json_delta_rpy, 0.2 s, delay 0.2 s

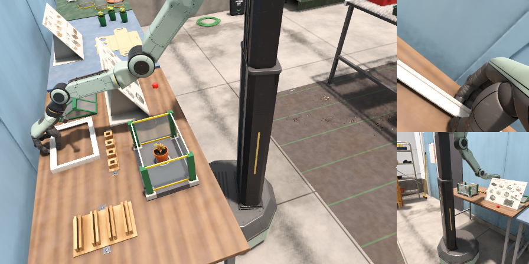R 772 159 19, 0 0 -100, 93 38 0, 17, tips 19 36 149, 30 72 150, 8 72 150, -13 48 77. Base. Camera 99 1037 857, 3 -74 -67, -100 1 -6

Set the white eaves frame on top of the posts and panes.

{"arm": {"position": {"x": -0.1, "y": 0.3, "z": 17.3}, "grip": 0.01, "ring": {"ring_x": 0.0, "ring_y": 0.0, "ring_z": -0.9}}}
